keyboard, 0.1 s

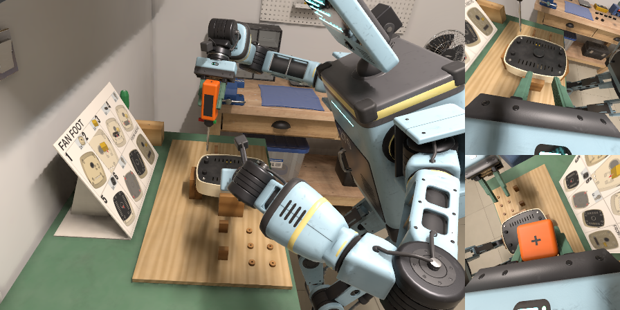R -31 368 910, -10 84 -53, -98 0 19, 42. L 68 477 712, -1 51 86, 100 0 1, 40. Base. Camera 1450, 5 50 86, 100 -9 0

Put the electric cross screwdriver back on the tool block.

R> a11 r3 w11 e4 x10
